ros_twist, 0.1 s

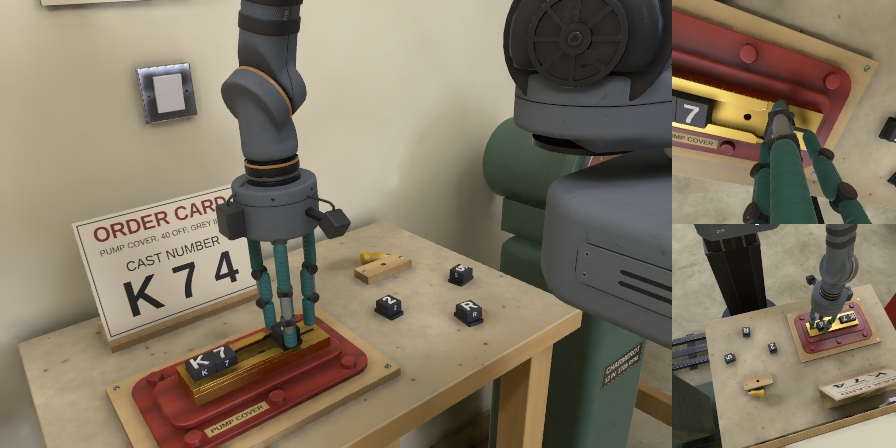R 461 236 929, 0 0 -100, 87 -50 0, 43. Base. Camera -86 520 1318, 77 -51 -38, -58 -82 -6

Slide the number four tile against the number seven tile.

twist: {linear: {x: 0.000, y: 0.079, z: 0.010}, angular: {x: -0.01, y: 0.00, z: -0.08}}
gripper: {position: 0.043}
cmd_vel: {linear: {x: 0.000, y: 0.000}, angular: {z: 0.00}}
